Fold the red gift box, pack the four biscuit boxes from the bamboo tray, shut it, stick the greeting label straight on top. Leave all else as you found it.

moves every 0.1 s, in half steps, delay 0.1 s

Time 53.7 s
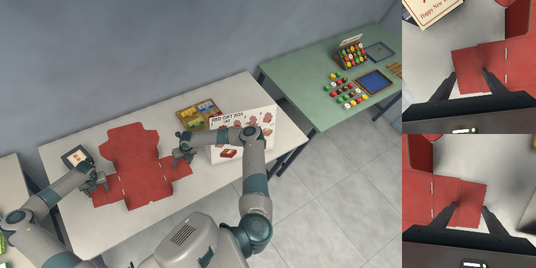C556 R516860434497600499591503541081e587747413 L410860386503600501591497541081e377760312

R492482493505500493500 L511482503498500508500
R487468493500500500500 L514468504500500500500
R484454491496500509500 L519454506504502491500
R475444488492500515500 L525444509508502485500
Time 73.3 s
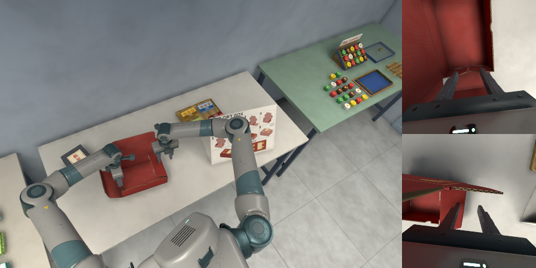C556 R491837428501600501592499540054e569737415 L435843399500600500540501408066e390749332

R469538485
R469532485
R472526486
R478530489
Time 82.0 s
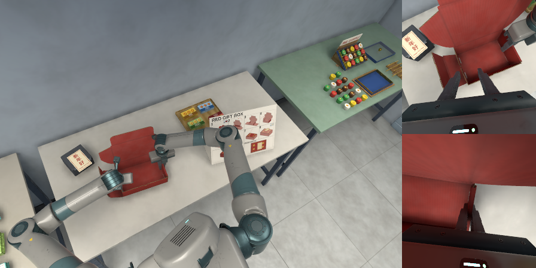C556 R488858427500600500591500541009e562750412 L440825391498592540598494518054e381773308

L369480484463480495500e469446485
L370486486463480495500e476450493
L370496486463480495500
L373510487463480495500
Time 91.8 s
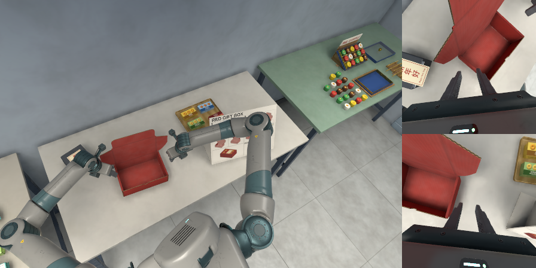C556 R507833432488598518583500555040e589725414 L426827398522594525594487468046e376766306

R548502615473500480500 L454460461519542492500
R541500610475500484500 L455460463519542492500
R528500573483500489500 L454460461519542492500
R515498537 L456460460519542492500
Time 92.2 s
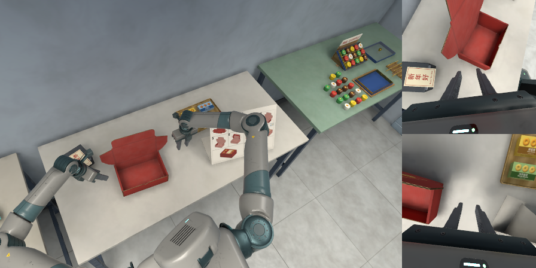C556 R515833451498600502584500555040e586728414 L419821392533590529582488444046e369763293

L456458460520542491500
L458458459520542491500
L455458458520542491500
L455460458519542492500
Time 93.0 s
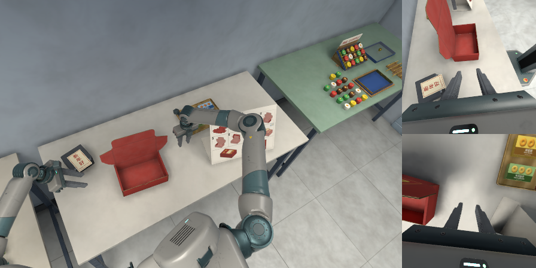C556 R516833454500600500584500555040e583729414 L402807378555579526543500410046e363759275

hold
hold
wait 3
R503496496 L503498496
hold
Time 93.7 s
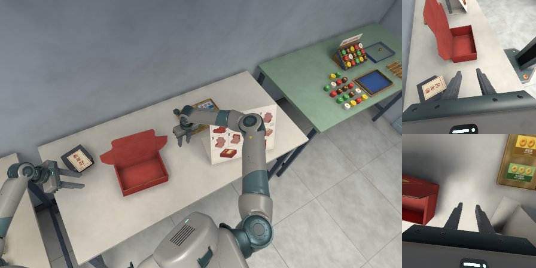C556 R516833454500600500584500555040e583729414 L402807378556579525541500409046e363759275

hold
R503498496
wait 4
B500499501
R503498496 L502498499 B500498502
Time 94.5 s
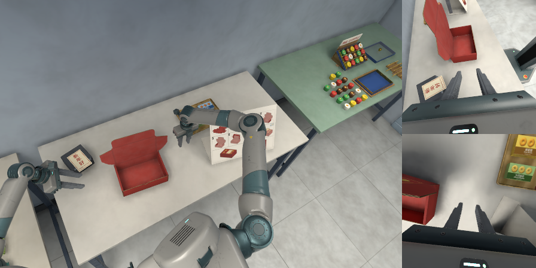C556 R516833454500600500584500555040e583729414 L402807377556579525541500409046e363759275

R504498495 B500497503
R506498494500502500500 L501498502501502502500 B501496503
R505498493 B501495504
R505498493 L499498503 B501494504
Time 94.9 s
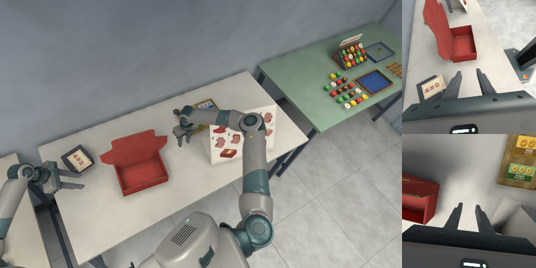C556 R516833454500600500583500555040e584729415 L402807377556579526541500409046e364759274

R505500493500502500500 L501498502500502500500 B501494505
R507498492500504500500 L501496502500504500500 B501493506
R506498490 L499496503 B501493507
R507498487500504500500e497494499 L497498504500504500500e503500514 B501491507
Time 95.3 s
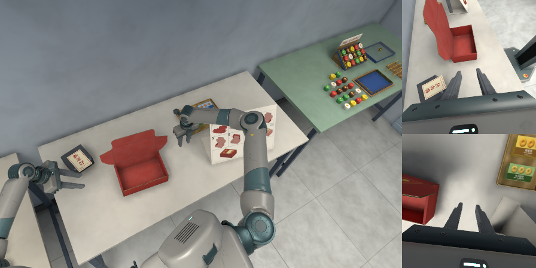C556 R516833454500600500583500555040e585729417 L402807377556579526541500409046e366759275

R509498486500504500500 L497498504e501496515 B501491507
R509498486500504500500 L497498504500504500500 B501490508
R509500486500504500500 L497496504500504500500 B502489509
R509498486500504500500 L497498504500504500500 B502488510
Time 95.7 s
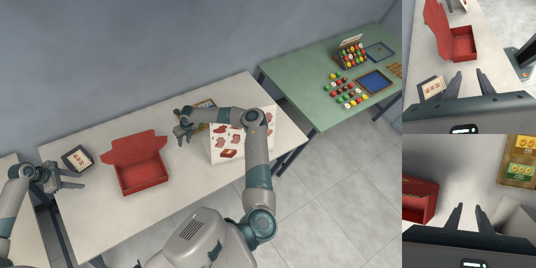C556 R516833454500600500584500555040e585727420 L402807378556579526541500409046e369758275

R510500485500504500500 L497498504500504500500 B502488510
R512498484500506500500 L498498505500506500500 B502488511
R510498481500506500500 L496496505500506500500 B502487511
R509498484500506500500 L496498505500506500500 B502486512
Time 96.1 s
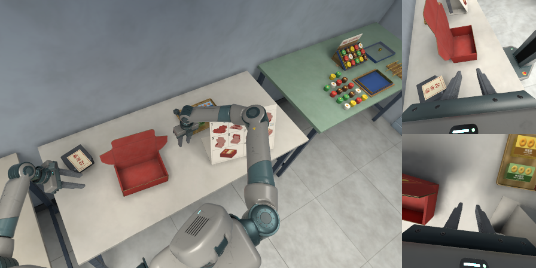C556 R516833454500600500583500555040e587727425 L402807378556579526541500409046e373759275

R510498481500506500500 L497498506501506502500 B502485512
R511498483500506500500 L497498506501506502500 B502485513
R512498480500506500500 L495498507501506502500 B502484513
R512498480500506500500 L494498506500506500500 B502484513
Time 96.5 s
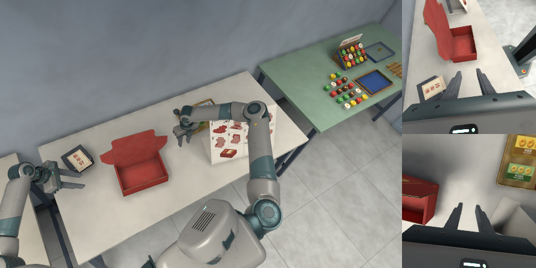C556 R516833454500600500584500555040e588726430 L402807378556579526541500409046e379759276

R512498480500506500500 L494498506500506500500 B502483513
R512500480498506501500 L495498507500506500500 B502484514
R511500478498506501500 L495498507500506500500 B503483515
R511498478500508500500 L495498507500508500500 B503483515
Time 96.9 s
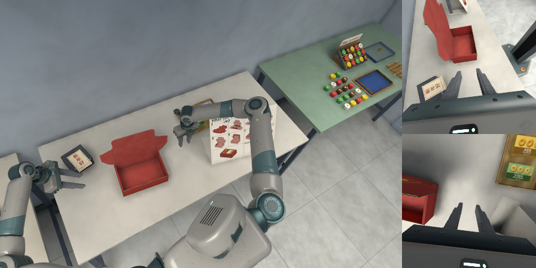C556 R517833454500600500583500555040e590725436 L403806378556579526541500409046e385759277

R511498478500508500500 L495498507500508500500 B503482515
R514498479500508500500 L495498507499508503500 B502482515
R514498479500508500500e504496500 L494498506499506503500 B503482515
R513498477500506500500e502490499 L495498507501506502500 B503482515
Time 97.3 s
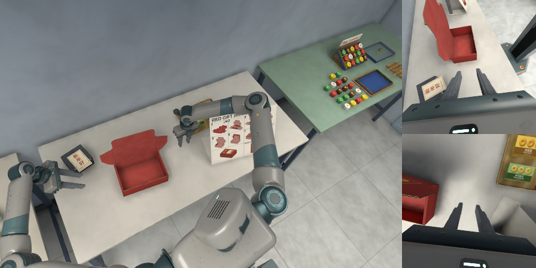C556 R516833454500600500583500555040e591725442 L402807378556579526541500409046e391759279

R513498477500508500500e500496500 L493498508500508500500 B503481515
R512500475500508500500e504498500 L493500508500508500500 B502481515
R513498477500508500500 L493496508500508500500 B503482515
R514498476500506500500 L497496506500508500500 B503482515
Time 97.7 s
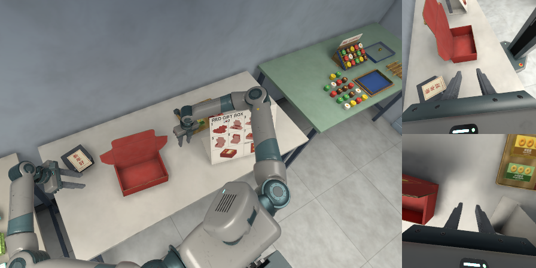C556 R517833454500600500584500555040e591724449 L403807378556579526541500409046e397758281

R513498477500506500500 L495498507500508500500 B503481516
R513498477500508500500 L493500508500506500500 B502481516
R514498479498508501500 L495498507501506502500 B503482515
R513498477498508501500 L495498507501506502500 B503482515
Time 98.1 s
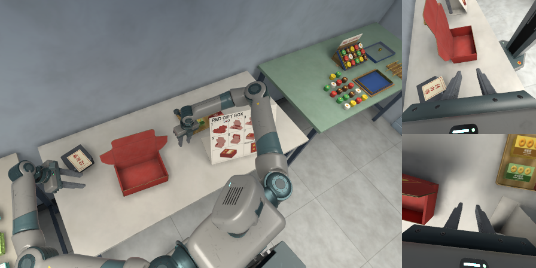C556 R517833454500600501583500555040e591723458 L403807378556579526541500409046e404758284

R513498477500506500500 L492498507500508500500 B503482515
R511500478500506500500 L493498508500508500500 B502482515
R514498479500506500500 L495496507500508500500 B502483514
R512498480500508500500 L497498506499506503500 B502483514
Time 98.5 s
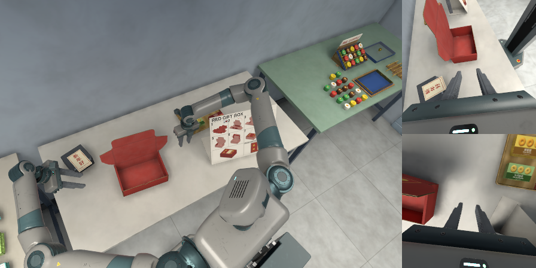C556 R517833454500600500583500555040e591723463 L403807378556579526541500409046e409757287

R511498478500508500500 L496498505498506501500 B503484514
R510498481500508500500 L495498507500506500500 B503484514
R510498481500506500500 L493498508500506500500 B502484513
R512498480500506500500e497496499 L494498506500506500500 B502484513
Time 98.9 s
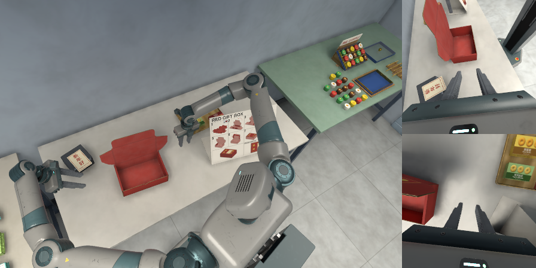C556 R517833454500600500584500555040e589723471 L403807378556579525541500409046e415756291

R512498480500506500500 L498496505501506502500 B502485512
R512498480500506500500 L496496505501506502500 B502486512
R508498482500506500500 L496500505500506500500 B502487511
R509498484 L496500505500506500500 B502487511
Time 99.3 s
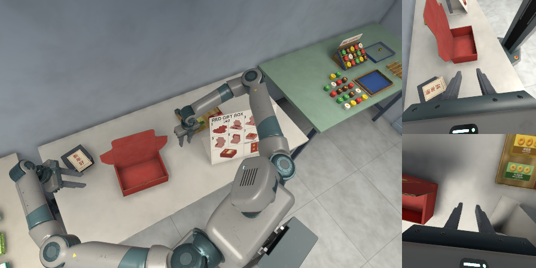C556 R517833454500600500584500555040e588722475 L403806379556579526541501409046e419756294

R508498485500504500500 L497500506500506500500 B502487510
R509500486500504500500 L498498505 B502488510
R510498485500506500500 L497496504500504500500 B502489510
R509498486 L499498503500504500500 B501489509
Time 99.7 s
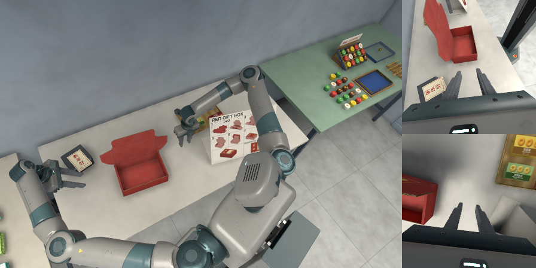C556 R517833454500600500584500555040e586722480 L403807379556579525541500409046e423755298

R508498485500504500500 L496498502500504500500 B501490508
R508498489500504500500 L499498503501504502500 B501491507
R508498489 L499496503 B501492507
R506498490500504500500 L498498501500504500500 B501492507
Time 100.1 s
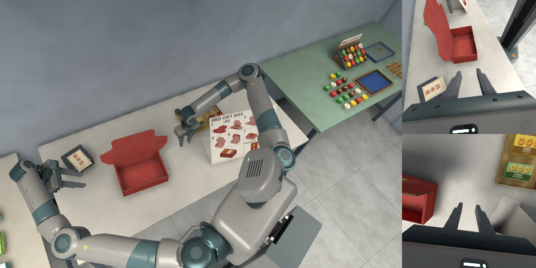C556 R518833454500600500584500554040e585722484 L403806379556579526541501409046e426754300

R506498490 L501498502 B501493506
R504498491 L501498502 B501494505
R505500493500502500500 L501498502498502501500 B501495504
R503498494 B501496503
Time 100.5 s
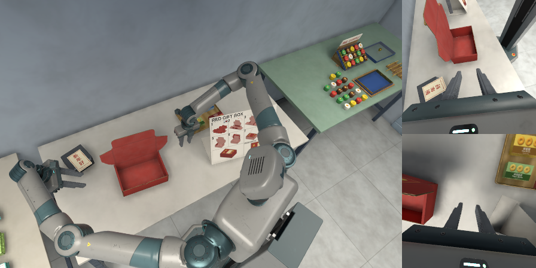C556 R518833454500600500584500555040e584722486 L403807379556579525541500409046e428754302

R503498494500502500500 L500498500501502502500 B501497503
B500498502
R503498496
L501498497500500500500 B500499501
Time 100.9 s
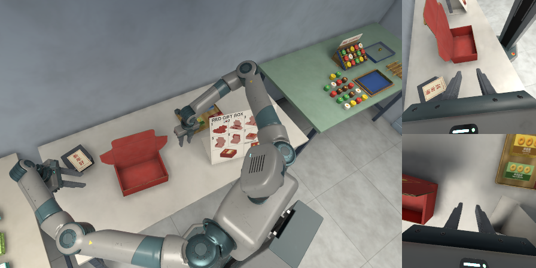C556 R517833454500600500584500555040e583722487 L403807379556579525541500409046e428753303

hold
L502498499
hold
hold
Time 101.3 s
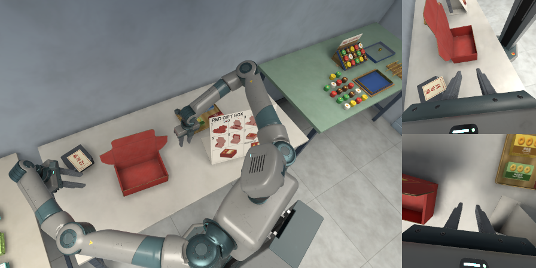C556 R518833454500600500584500555040e583722487 L403807379556579525541500409046e429753304

hold
R494498540500500500540
R485498581500500500540
R478498614500500500540
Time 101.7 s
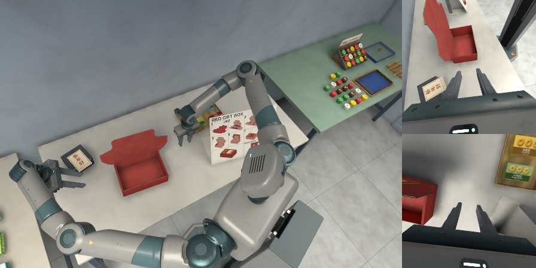C556 R517833457500600500584500555061e583722487 L403807379556579525541500409046e429753304

R477498622500500500530
R480498622e503506501
R483498620
R505498615
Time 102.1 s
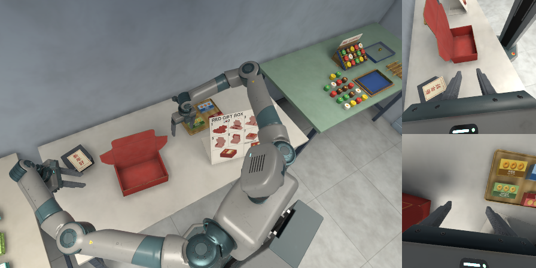C556 R512833480501600500584500555106e586724488 L403807379556579525541500409046e429753304

R533498607
R569498594501500502500
R591498580
R603504569
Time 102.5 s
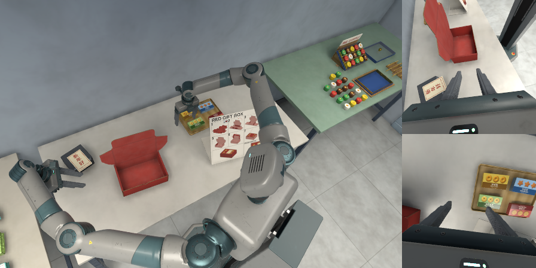C556 R518833496500600499584500555106e592726489 L403807379556579525541500409046e429753304

R601516561e584526505
R578548547
R549574528
R523568513
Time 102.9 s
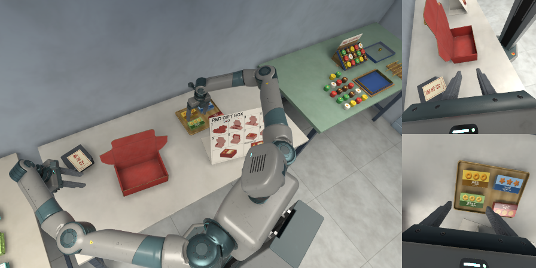C556 R535840506500600499584501555106e608731490 L403806379556579525541500409046e429753304

hold
hold
hold
hold
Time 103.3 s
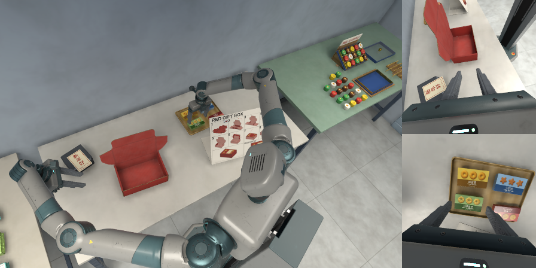C556 R535845507500600500584500555106e608734490 L403807379556579525541500409046e429753304

R501498497
hold
hold
R498498496
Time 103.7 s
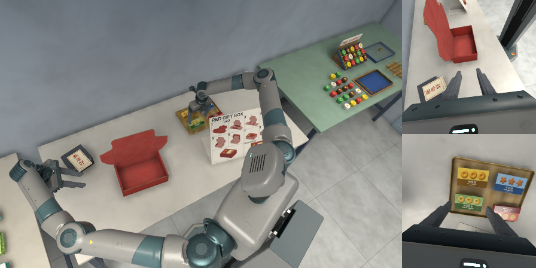C556 R535845507500600500584500555106e608734490 L403807379556579525541500409046e429753304

hold
hold
hold
R502520499500498500505
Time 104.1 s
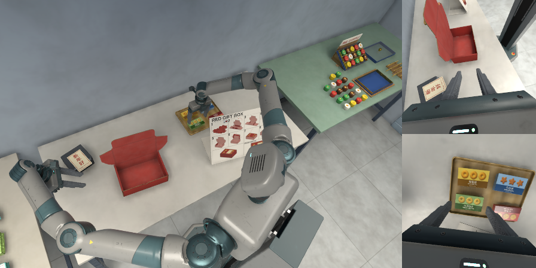C556 R535845507500600500584500555106e607734490 L403807379556579525541500409046e429753304

R502540499
R502560499
R500558500e471528497
R502542499
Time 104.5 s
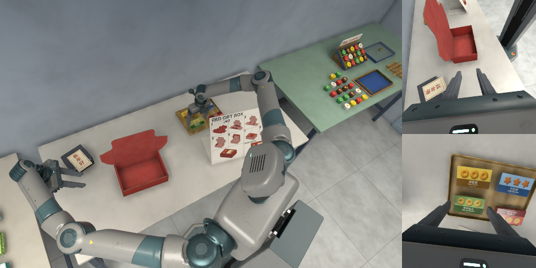C556 R535853507500600500583500555111e604738490 L403807379556579525541500409046e429753304

hold
R501504497
hold
hold
